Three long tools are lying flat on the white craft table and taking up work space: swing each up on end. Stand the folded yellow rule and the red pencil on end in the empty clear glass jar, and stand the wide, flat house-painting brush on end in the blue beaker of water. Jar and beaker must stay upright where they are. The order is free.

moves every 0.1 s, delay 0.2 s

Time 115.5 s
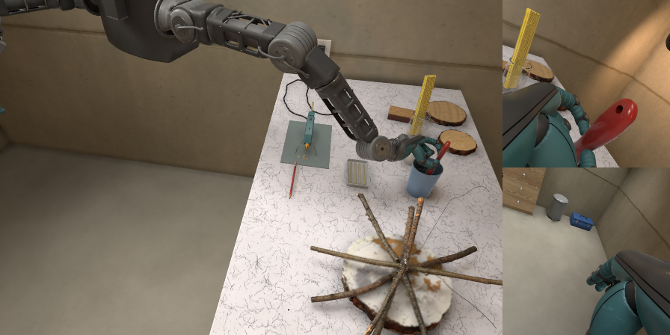C543 R335632431505600493437497422096t515488623i521606624m504606625r487607622e297599529 L638683451582542461455505411008t518469606i524438608m506455562r490456555e527606473

Lt503487494
hold
hold
hold
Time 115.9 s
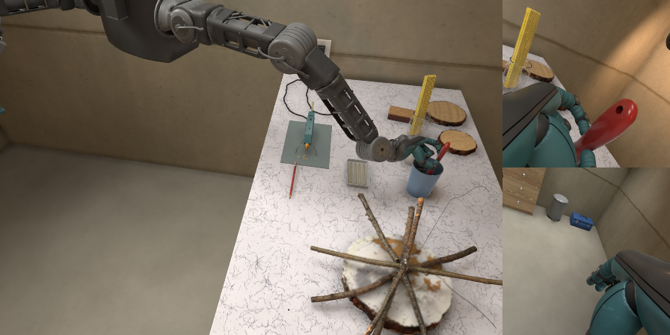C543 R335632431505600493437497422096t515488623i521606624m504606625r487607622e297599529 L638683451582542461455505411008t518469606i524438608m506455562r490456555e527606473

Lt501493497i497510495
Lt499500500i500501500
Lt500502500i501498500
Lt500504500i502497500
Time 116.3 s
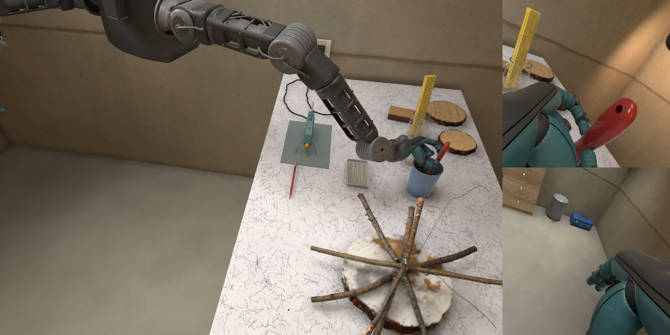C543 R335632431505600493437497422096t515488623i521606624m504606625r487607622e297599529 L638683451582542461455505411008t518469607i522437609m506455562r490456555e527606473

Lt499510500i500490499m500501503r500501502
Lt498511499i497488498m500501506r500503506
Lt499506500i496493499r500503506
Li495499500m500500506r500502506
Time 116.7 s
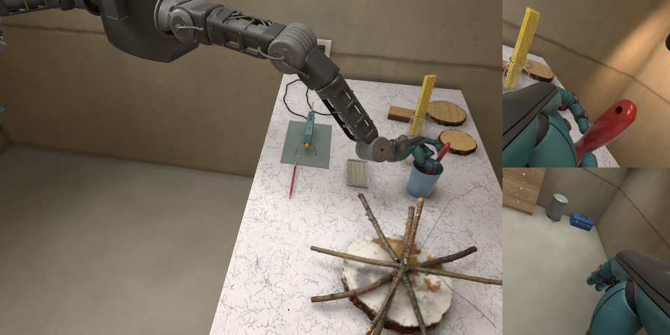C543 R335631431505600493437497422096t515488623i521606624m504606625r487607622e297599529 L638683451582542461455505411020t517477607i523430609m506455564r490457557e527606473

Li496501500m500500505r500500505
L499500501t500499500m500501505
Lr500500502
Li499500500
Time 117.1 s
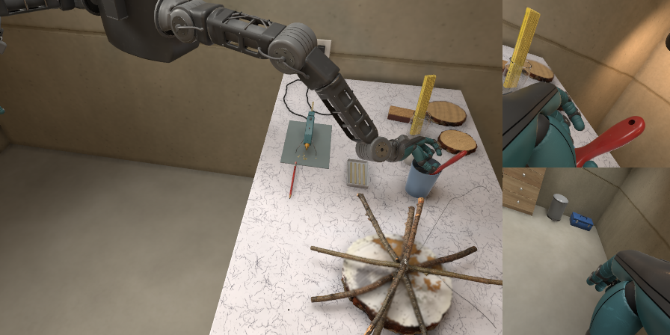C543 R335632431505600493437497422096t515488623i521606624m504606625r487607622e297599529 L638683451582542461455505411025t517481607i518426608m506456572r490460565e527606473

L496500502
L488499505
L478498510
L468498515
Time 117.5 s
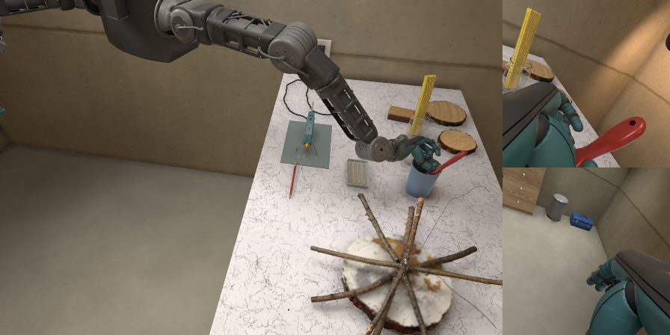C543 R335632431505600493437497422096t515488623i521606624m504606625r487607622e297599529 L637683452582542461455505411024t517480607i516426608m506457574r490460566e527604473

L461502520499501500500
L458509525498502501500
L466519526497503502500
R500500501 L479528526497503502500
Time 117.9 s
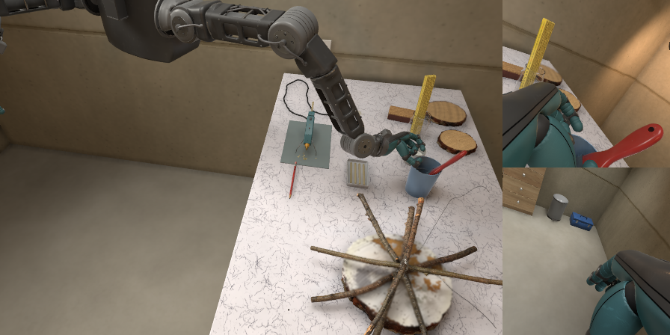C543 R335631431505600493437497422096t515488623i521606624m504606625r487607622e297599529 L624683458581542460454505411024t517480607i516426608m506457574r490460566e526593473

L491530521498502502500
L496526516499501501500
L499516509
L500507504
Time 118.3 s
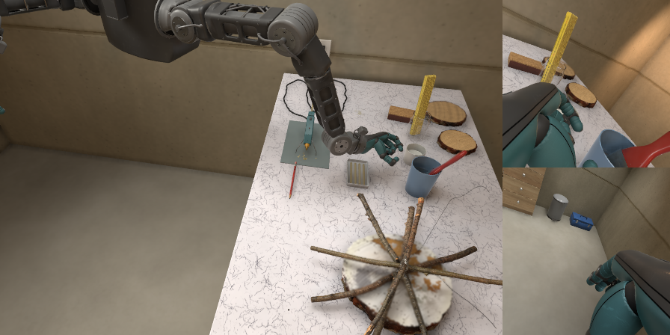C543 R335632431505600493437497422096t515488623i521606624m504606625r487607622e297599529 L616693467579542456451501413024t517480607i516426608m506457574r490460566e526596473

hold
hold
hold
hold
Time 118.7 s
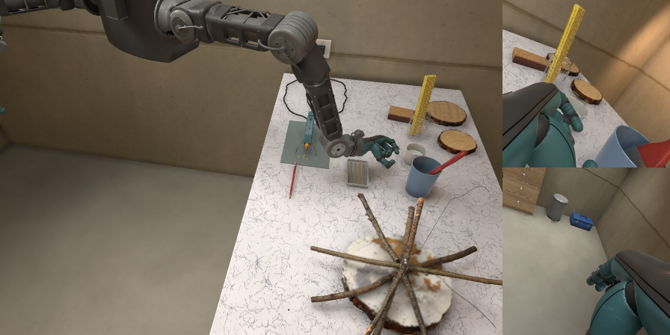C543 R335631431505600493437497422096t515488623i521606624m504606625r487607622e297599529 L616697469579542455450500413024t517480607i516426608m506457574r490460566e526599473

Lt500502504i500497506m500500505r500500501
Lt501509513i500487515m499496521r500502513
Lt502520516i502476515m498475542r499493537
Lt499527511i504475508m498451542r498456552
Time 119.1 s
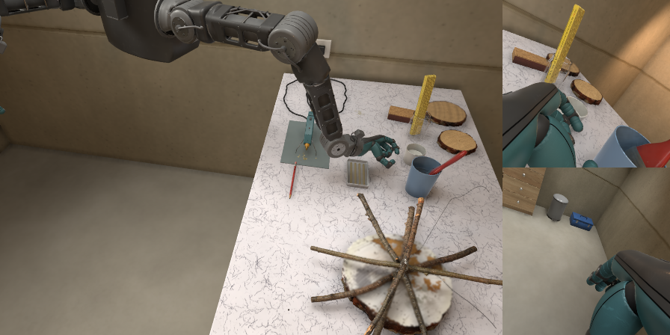C543 R335632431505600493437497422096t515488623i521606624m504606625r487607622e297599529 L616697469579542455451500413027t517482610i516423613m506457578r490460567e526599473

Lt498521503i505485501m499444525r498439539
Li503494499m500467507r499450515
Lt499504499m500483500r500474500
Lt499502500r500488498
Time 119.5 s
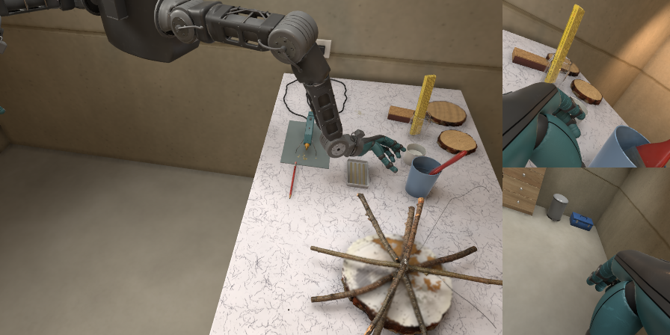C543 R335632431505600493437497422096t515488623i521606624m504606625r487607622e297599529 L616697469579542455451500413095t516509624i520396625m504404625r488411624e526599473

hold
hold
L508504496
L516507491
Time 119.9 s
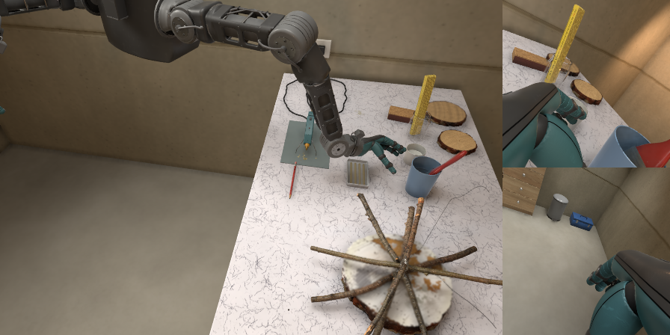C543 R335632431505600493437497422096t515488623i521606624m504606625r487607622e297599529 L616697469579542455451500413096t515512623i521397625m504394625r488394622e526599473

L522510488
L523509487
L524508487
L525506486
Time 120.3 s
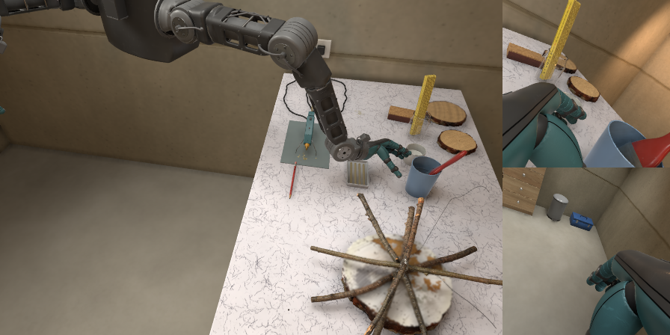C543 R335631431505600493437497422096t515488623i521606624m504606625r487607622e297599529 L621699466579542455451500413096t515512623i521397625m504394625r488393622e527604473

L523504487
L519502489
L511500494
L505500498
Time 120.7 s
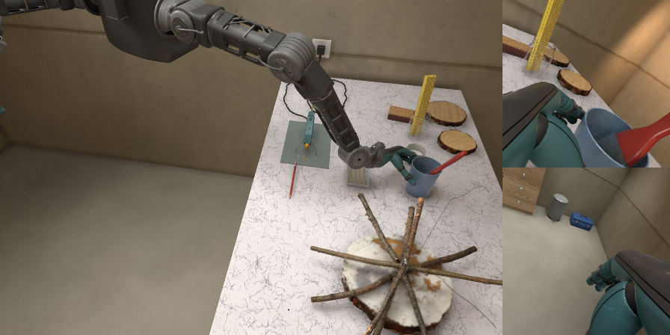C543 R335631431505600493437497422096t515488623i521606624m504606625r487607622e297599529 L632702460579542455451500413096t515512623i521397625m504394625r488393622e526616473

hold
Lt500490501i500504500m500507500r500506500
Lt500484501i500510500m500513500r500512500
Lt500486501i500507500m500513500r500512500
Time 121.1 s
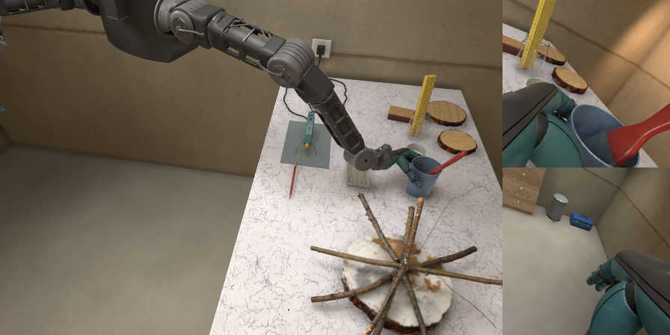C543 R335632431505600493437497422096t515488623i521606624m504606625r487607622e297599529 L634702459579542455450500413096t515512623i521398625m504394625r488394622e526617474

Lt500495500i501493498m500512500r500512500
Lt500497501i500496500m500499501r500503500
Lt500490500i500504500m500502500r500502500
Lt500484500i500510501m500503500
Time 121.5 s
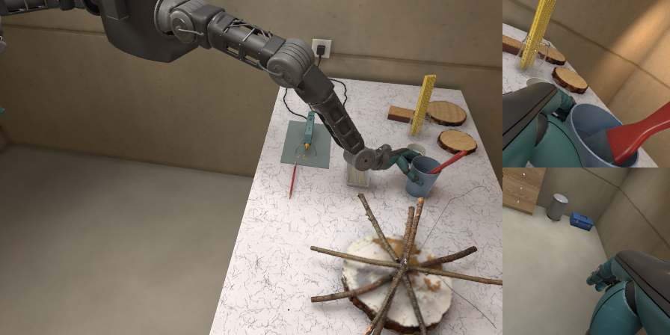C543 R335631431505600493437497422096t515488623i521606624m504606625r487607622e297599529 L634702459579542455450500413081t515500624i521399625m504408625r488409622e526617474

Li500507501
hold
hold
L499500498
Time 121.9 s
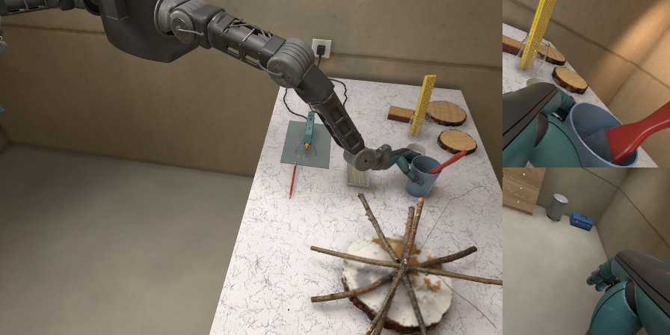C543 R335631431505600493437497422096t515488623i521606624m504606625r487607622e297599529 L634702459579542455450500413077t515497624i521404626m504406625r488408622e526617474

L497500496
L496500493
L495500492
L495500492
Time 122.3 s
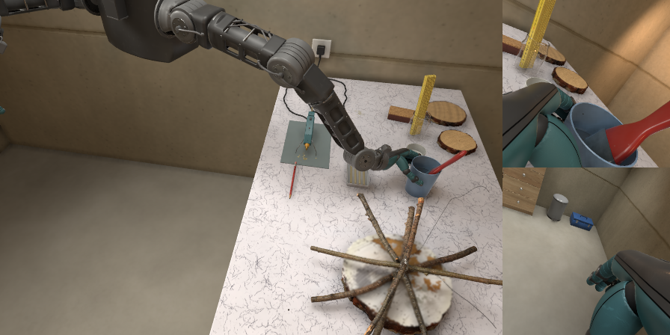C543 R335632431505600493437497422096t515488623i521606624m504606625r487607622e297599529 L633702459579542455451500413077t515497624i521404626m504406625r488408622e526617473

L495500493
L496500494
L497500495
hold
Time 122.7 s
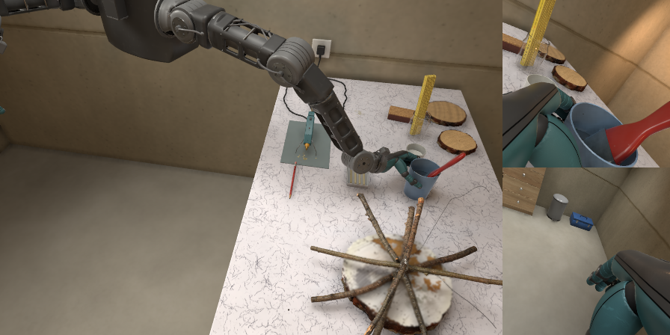C543 R335632431505600493437497422096t515488623i521606624m504606625r487607622e297599529 L631702456579542455451500413077t515497624i521404626m504406625r488408622e526616473

hold
hold
Lt501490501i500504501m500503500r500500501
Lt500500501i500499500m500497500r500494501
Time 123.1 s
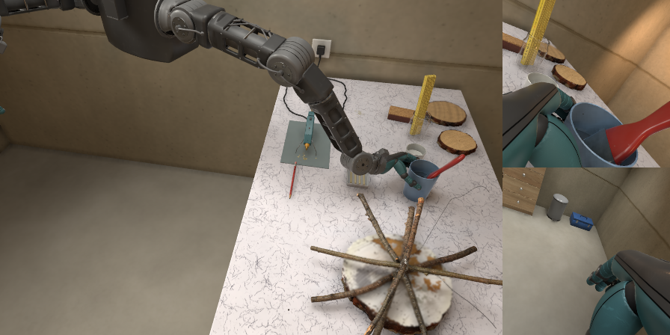C543 R335632431505600493437497422096t515488623i521606624m504606625r487607622e297599529 L631702455579542455451500413077t515497624i521404626m504406625r488408622e526616473

Lt500511500i500493499m500490500r500489500
Lt500515498i500491498m500488500r500489499
Li500493498r500491499
Li500497499
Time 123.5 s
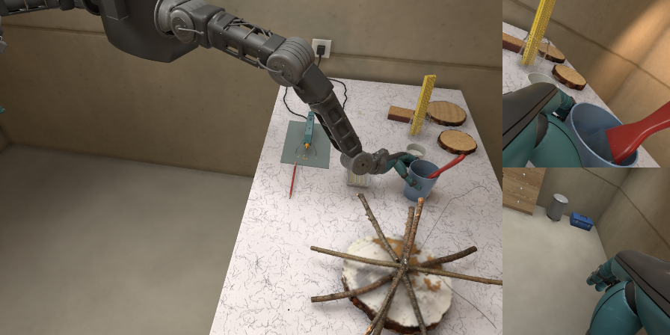C543 R335632431505600493437497422096t515488623i521606624m504606625r487607622e297599529 L631702455579542455450500413085t515501625i521400626m504402626r487402622e526615473

hold
hold
hold
hold
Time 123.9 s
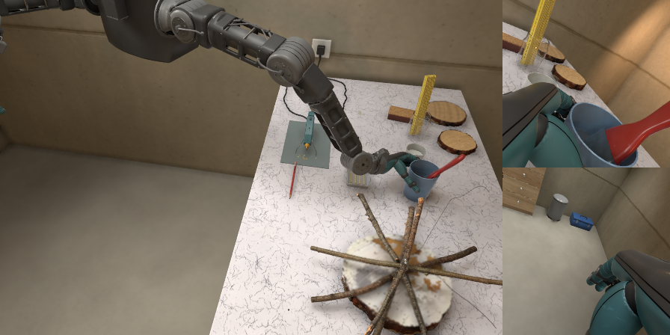C543 R335632431505600493437497422096t515488623i521606624m504606625r487607622e297599529 L631702455579542455450500413096t515512623i521394624m504394625r487393622e526616473

L495499503
L488497507
L479493512
L470487516
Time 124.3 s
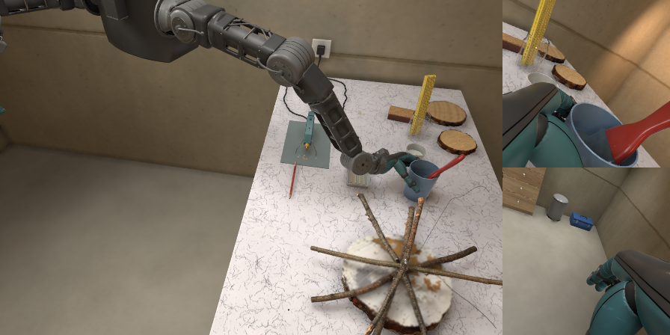C543 R335632431505600493437497422096t515488623i521606624m504606625r487607622e297599529 L630702455579542455451500413096t515513623i521394624m504394625r487393621e526615473

L463481520e501455504
L459475522
L461472522
L466470519
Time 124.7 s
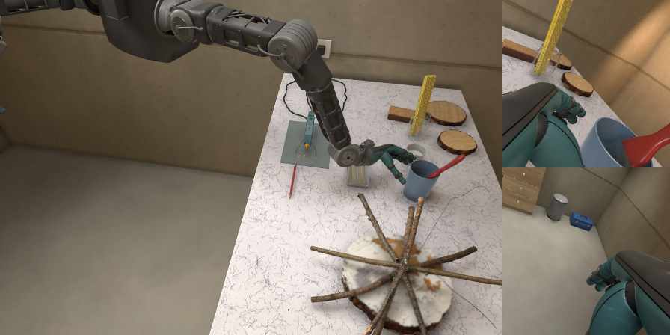C543 R335631431505600492437497422096t515488623i521606624m504606625r487607622e297599529 L617696462579542455450500413096t515513623i521394624m504394625r487393621e527597474

L473474515
L481480511
L489488507
L495494503
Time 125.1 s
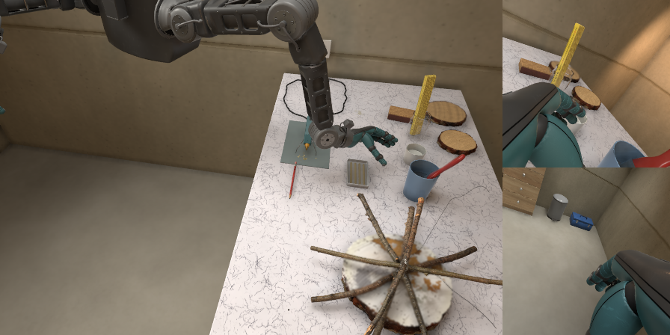C543 R335631431505600493437497422096t515488623i521606624m504606625r487607622e297599529 L604685469579542455451500413096t515513623i521394624m504394625r487393621e525583476

hold
hold
hold
hold
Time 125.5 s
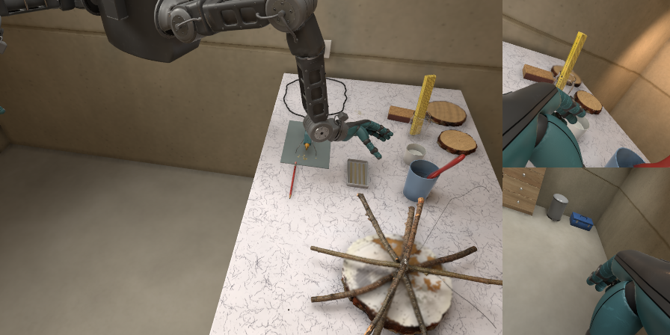C543 R335631431505600493437497422096t515488623i521606624m504606625r487607622e297599529 L602683471579542455451500413096t515513623i521394624m504394625r487393621e524581476

hold
hold
hold
hold
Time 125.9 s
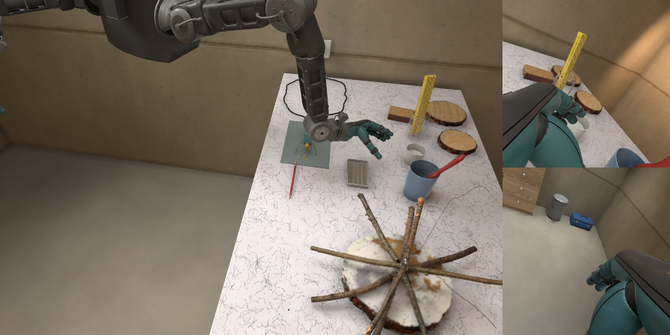C543 R335632431505600493437497422096t515488623i521606624m504606625r487607622e297599529 L602683471579542455451500413096t515513623i521394624m504394625r487393621e524581476

hold
hold
hold
hold
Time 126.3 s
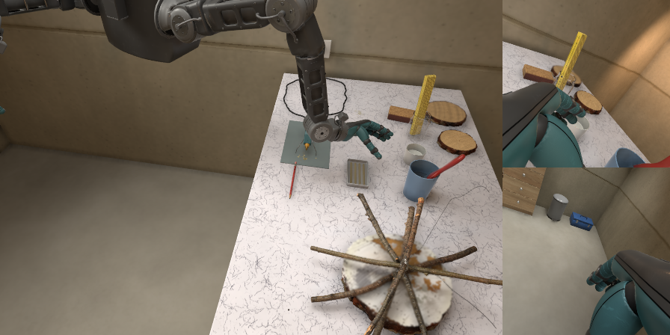C543 R335632431505600493437497422096t515488623i521606624m504606625r487607622e297599529 L602683471579542455451500413096t515513623i521394624m504394625r487393621e524581476

hold
hold
hold
hold
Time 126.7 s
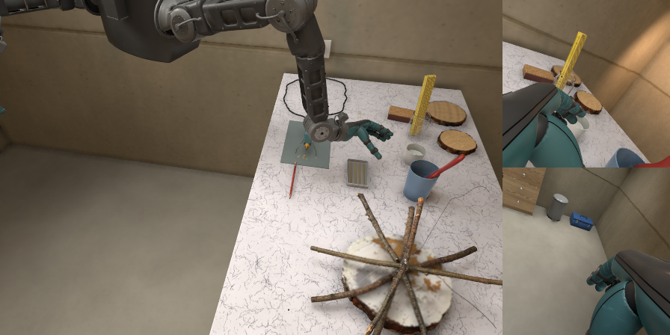C543 R335632431505600493437497422096t515488623i521606624m504606625r487607622e297599529 L602683471579542455451500413096t515513623i521394624m504394625r487393621e524581476

hold
hold
hold
hold
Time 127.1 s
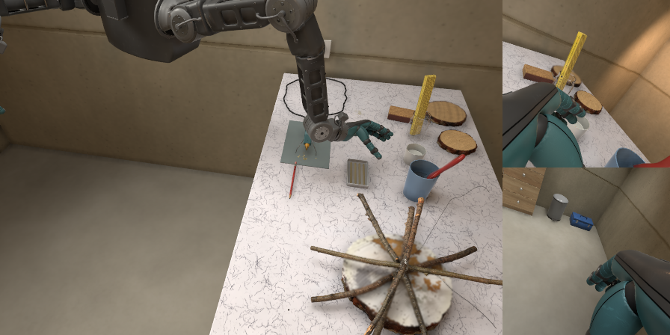C543 R335632431505600493437497422096t515488623i521606624m504606625r487607622e297599529 L602683471579542455451500413096t515513623i521394624m504394625r487393621e524581476

hold
hold
hold
hold
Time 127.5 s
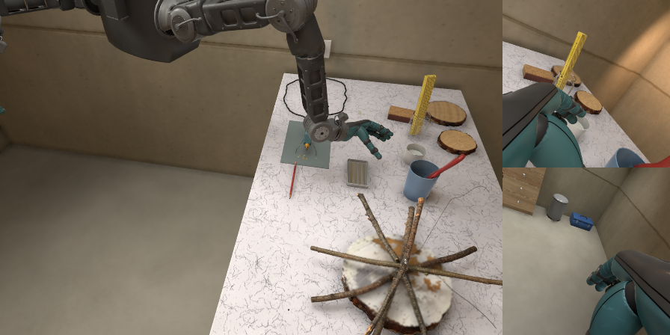C543 R335632431505600493437497422096t515488623i521606624m504606625r487607622e297599529 L602683471579542455451500413096t515513623i521394624m504394625r487393621e524581476

hold
hold
hold
hold
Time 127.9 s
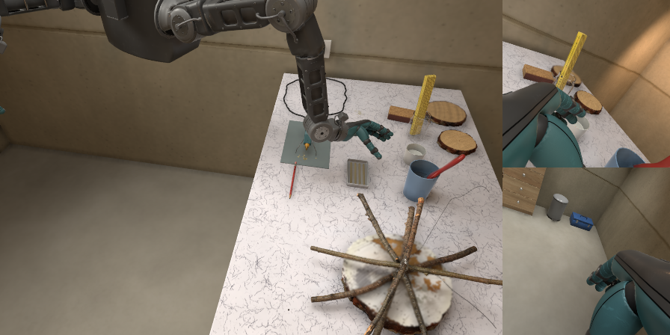C543 R335632431505600493437497422096t515488623i521606624m504606625r487607622e297599529 L602683471579542455451500413096t515513623i521394624m504394625r487393621e524581476

hold
hold
hold
hold
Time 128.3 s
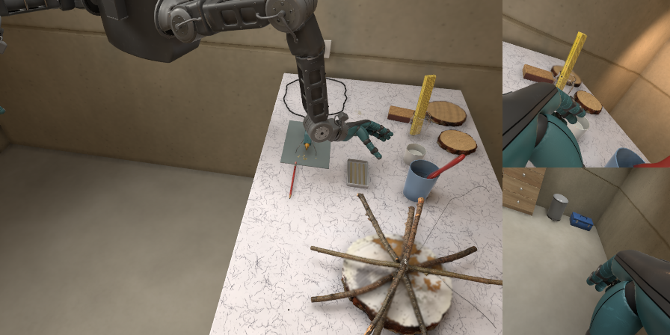C543 R335632431505600493437497422096t515488623i521606624m504606625r487607622e297599529 L602683471579542455451500413096t515513623i521394624m504394625r487393621e524581476

hold
hold
Lm500504500r500501500
Li498500500m500522496r500516502
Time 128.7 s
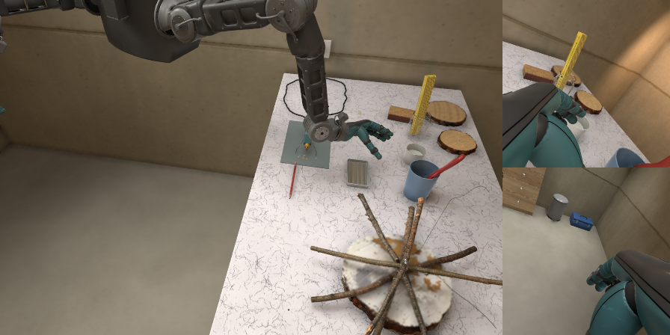C543 R335632431505600493437497422096t515488623i521606624m504606625r487607622e297599529 L602683471579542455451500413096t515513623i521394624m504394625r487393621e524581476

Li496501500m501548481r500543492
Li495501500m502553459r502561465
Lm502535457r503545447
Lr502519457
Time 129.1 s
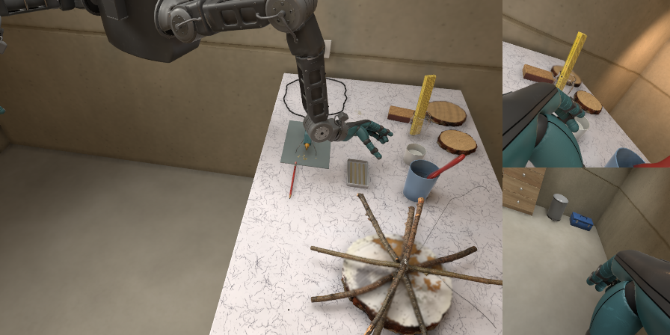C543 R335632431505600493437497422096t515488623i521606624m504606625r487607622e297599529 L602683471579542455451500413090t515513623i519394624m504422619r487415622e524581476

Lm501503490r501502480
Lm500500496r500500494
Lt500493502i500503501
L495501499502502501500t500484501i499511502r500500499
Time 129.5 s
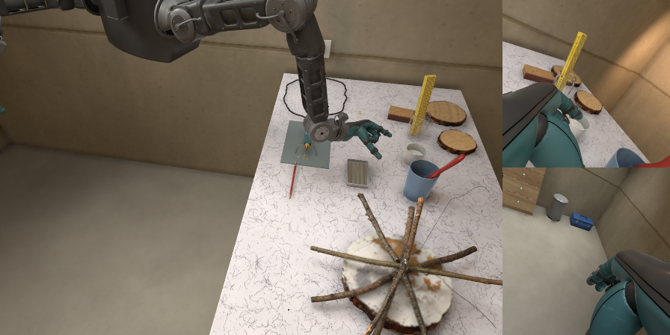C543 R335632431505600493437497422096t515488623i521606624m504606625r487607622e297599529 L602683471579542455451500413072t515513623i515394624m506457577r490460568e524581476

L487502497504504502500t500484499i499511501
L478502495507507504500t500489495i500513496
L473501493510509505500t500491489i500511491
L470499493513510506500t501489485i501513483
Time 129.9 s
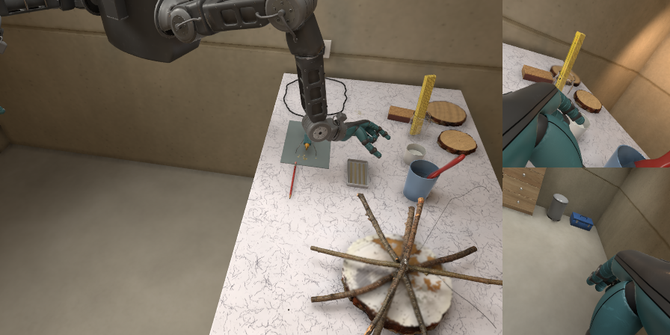C543 R335632431505600493437497422096t515488623i521606624m504606625r487607622e297599529 L600683470577544455448502414053t515498624i515405626m506456575r490460566e524580476

L470498493514511507500t501488488i501511487
L470498493514512507500t501487493i501510492
L471499492514512507500i502510498
L473501493515512507500t501496499i501505500
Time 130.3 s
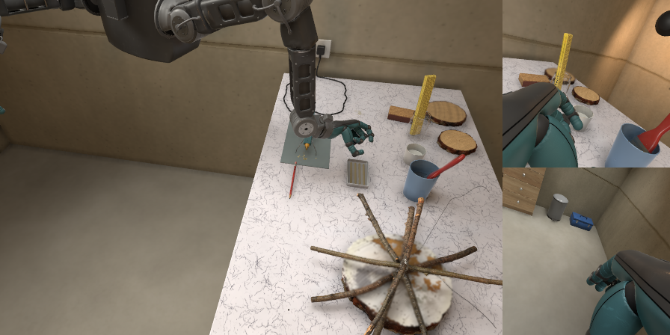C543 R335632431504600493437497422096t515488623i521606624m504606625r487607622e297599529 L588684468567558453437511423030t516484609i516423609m506456575r490460566e522575477

L474502493515512507500t500500499i500504500
L475504493514512507500t500501500i500502500
L475505493514512507500t500498500i500502500
L476505493514512507500t500501500
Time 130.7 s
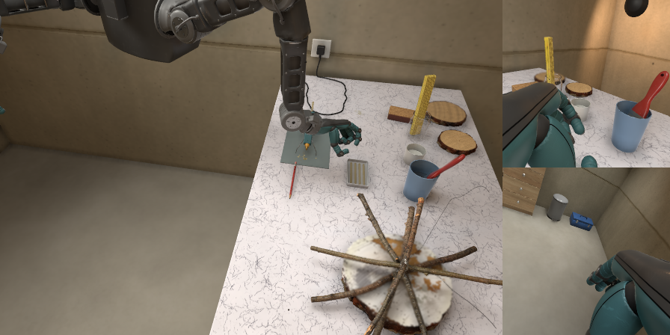C543 R335632431504600493437497422096t515488623i521606624m504606625r487607622e297599529 L577684465553573457424519438018t517476606i517431608m506456575r490460566e518569476

L477506493515512507500t500496499i501505498m500500498r500500499
L477507493515512507500t500499500i500501500m500500499r500499500
L477507493514512507500t501495499i501504499m500500499r500500499
L476507493514512507500t500499501i499498501m500500501r500500501
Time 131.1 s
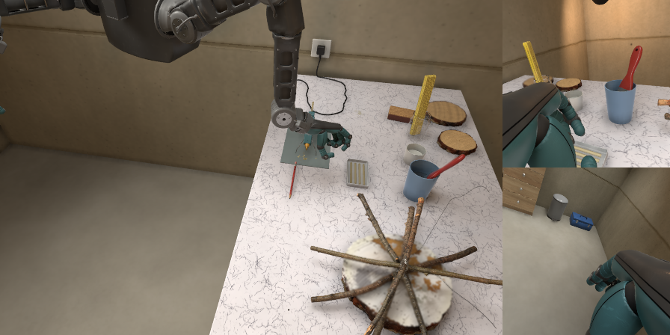C543 R335632431504600493437497422096t515488623i521606624m504606625r487607622e297599529 L565687462538586466412522458014t517474606i518435607m506456573r490460566e514565474

L477508493514512507500
L476508492515512507500
L476509492515512507500t500501500i500499500
L474509492515512507500
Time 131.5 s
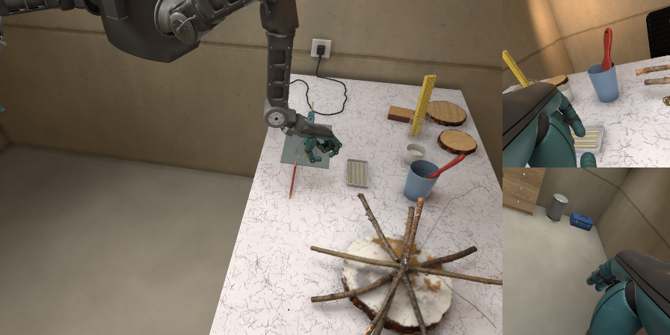C543 R335632431504600493437497422096t515488623i521606624m504606625r487607622e297599529 L555691460525595479405520477013t517472607i517433608m506456574r490460566e511563472

L474510492514512507500
L473511491514512507500
L473513491514512507500
L476520493515512508500
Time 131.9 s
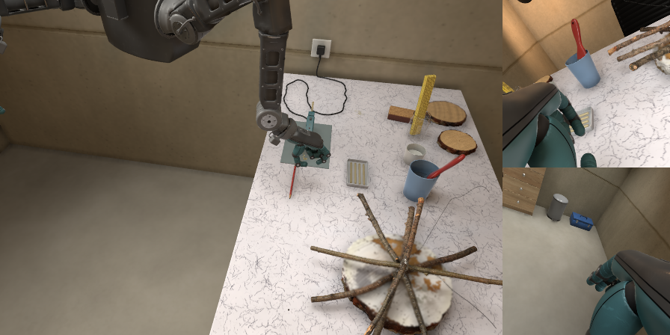C543 R335632431504600493437497422096t515488623i521606624m504606625r487607622e297599529 L544695458514599496401514497014t517473607i517433608m506456574r490460566e507562469

L481528495515511507500
L487535498511509506500
L492537499507506504500
L496532501503503502500
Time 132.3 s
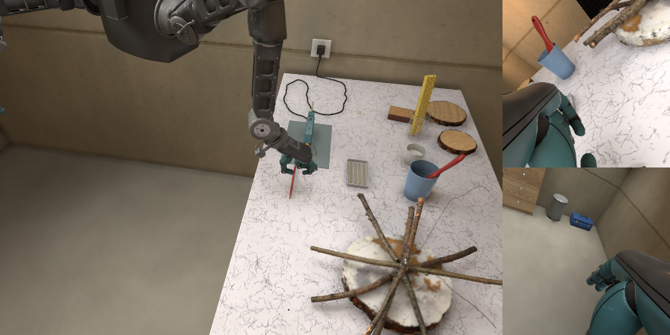C543 R335631431504600493437497422096t515488623i521606624m504606625r487607622e297599529 L536702456506599512401504513014t517473607i517433608m506456574r490460566e507566465

L498524501
L500513501
L500505500
hold
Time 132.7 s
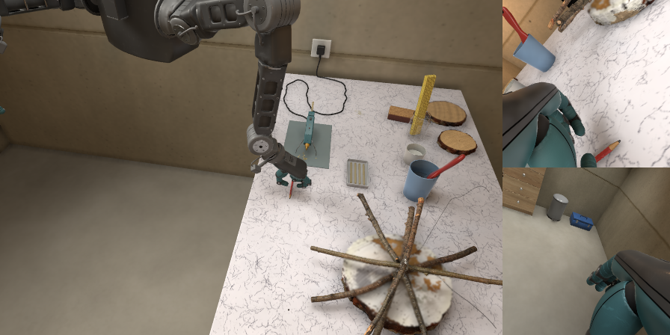C543 R335631431505600493437497422096t515488623i521606624m504606625r487607622e297599529 L533715456503598519402500519014t517473607i517433608m506456574r490460566e513580463

hold
hold
L500500500
L499502500
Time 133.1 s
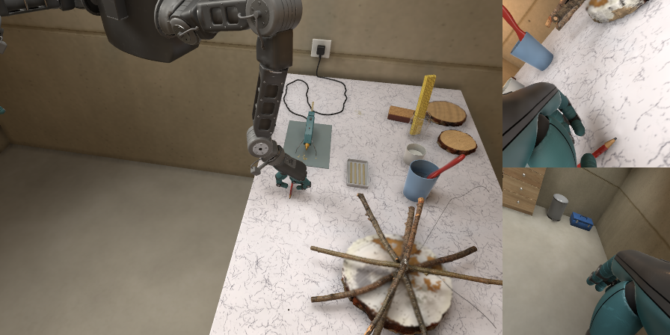C543 R335631431505600493437497422096t515488623i521606624m504606625r487607622e297599529 L533716456504598518402500519014t517473607i517433608m506456574r490460566e513580463

L498504501500501500500
L498505502
L498506502500502500500
L499506501
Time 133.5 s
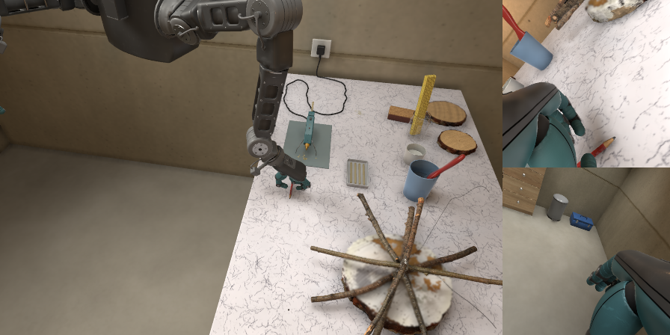C543 R335632431505600493437497422096t515488623i521606624m504606625r487607622e297599529 L533717456504598518402500519014t517473607i517433608m506456574r490460566e514581463

L499506500
L500506500
L500507500
L501506500
